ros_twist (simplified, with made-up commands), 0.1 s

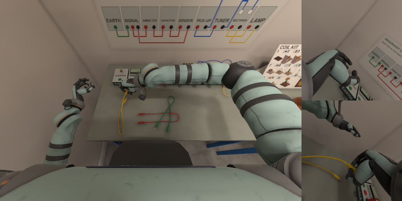R 405 126 141, -1 23 -97, 38 90 21, 0, tips 15 31 88, 16 48 91, 5 38 53. L 434 292 199, 76 -65 0, -65 -76 0, 11, tips 15 -23 90, 14 -57 91, 5 -37 62. Base. Head 0 55. Camera 105 1 577, 50 0 -87, 0 -100 0

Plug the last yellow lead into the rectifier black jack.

right_twist: {linear: {x: 0.000, y: 0.005, z: 0.237}, angular: {x: 0.55, y: 0.05, z: 0.03}}
right_gripper: {position: 0.000}
right_thumb: {thumb_x: 0.000, thumb_y: 0.000, thumb_z: 0.000}
right_index: {index_x: 0.000, index_y: 0.000, index_z: 0.000}
right_middle: {middle_x: 0.000, middle_y: 0.000, middle_z: 0.000}
left_twist: {linear: {x: 0.000, y: 0.000, z: 0.000}, angular: {x: 0.00, y: 0.00, z: 0.00}}
left_gripper: {position: 0.012}
left_thumb: {thumb_x: 0.000, thumb_y: 0.000, thumb_z: 0.000}
left_index: {index_x: 0.000, index_y: 0.000, index_z: 0.000}
left_middle: {middle_x: 0.000, middle_y: 0.000, middle_z: 0.000}
cmd_vel: {linear: {x: 0.000, y: 0.000}, angular: {z: 0.00}}
head: {pan: 0.00, tilt: 0.00}
